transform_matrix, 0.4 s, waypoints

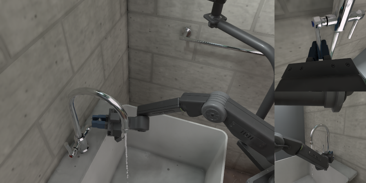R 488 -516 962, 90 -42 10, 43 89 -14, 13. Camera 601 86 1718, -31 -64 -71, -90 43 1
matrix: 0.031 0.432 0.901 0.488 -0.173 0.891 -0.421 -0.516 -0.984 -0.143 0.102 0.962; gripper: 0.013

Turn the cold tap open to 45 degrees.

matrix: 0.041 0.434 0.900 0.483 -0.189 0.888 -0.419 -0.511 -0.981 -0.153 0.118 0.956; gripper: 0.000
